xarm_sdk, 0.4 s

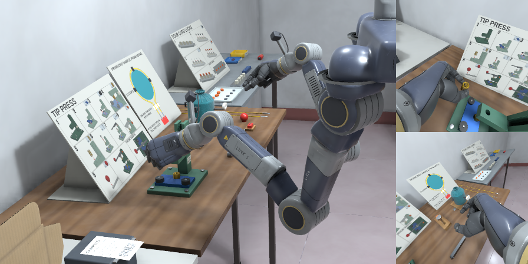R 489 -412 211, 72 33 -61, 42 -91 0, 18, tips 15 24 124, 15 70 125, 7 44 74, -10 40 66, -21 39 59. L 621 26 123, 54 -55 -64, -71 -70 0, 7, tips 15 -29 125, 16 -57 126, 6 -45 63, -10 -42 56, -22 -42 51. Base. Camera -61 1361 714, 36 -87 -33, -93 -36 -6
right.set_servo_cartesian([489.4, -412.4, 211.5, -179.8, -52.4, 24.7])
right.set_gripper_position(158)
right.move_thumb(15.1, 23.8, 124.1)
right.move_index(15.0, 69.6, 125.0)
right.move_middle(6.7, 43.8, 74.3)
right.move_ring(-9.7, 39.8, 66.2)
right.move_little(-21.2, 38.8, 59.3)
left.set_servo_cartesian([621.5, 26.0, 122.9, -179.9, -49.9, -45.6])
left.set_gripper_position(60)
left.move_thumb(15.1, -29.4, 124.6)
left.move_index(15.8, -57.2, 125.6)
left.move_middle(6.3, -45.0, 63.0)
left.move_ring(-10.4, -42.2, 55.8)
left.move_little(-22.0, -41.6, 50.6)
base.move(0.0, 0.0, 0.0)

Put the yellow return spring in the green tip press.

right.set_servo_cartesian([489.5, -412.6, 211.3, -179.9, -52.3, 24.7])
right.set_gripper_position(157)
right.move_thumb(14.8, 23.4, 124.1)
right.move_index(14.9, 69.4, 124.9)
right.move_middle(6.6, 43.9, 74.4)
right.move_ring(-9.7, 39.9, 65.8)
right.move_little(-20.9, 38.9, 58.9)
left.set_servo_cartesian([598.3, -35.3, 134.8, -179.9, -49.8, -46.6])
left.set_gripper_position(0)
left.move_thumb(16.3, -45.0, 120.2)
left.move_index(17.9, -43.4, 120.5)
left.move_middle(6.3, -45.0, 62.9)
left.move_ring(-10.6, -42.4, 55.7)
left.move_little(-21.5, -41.6, 50.5)
base.move(0.1, -0.1, 0.0)
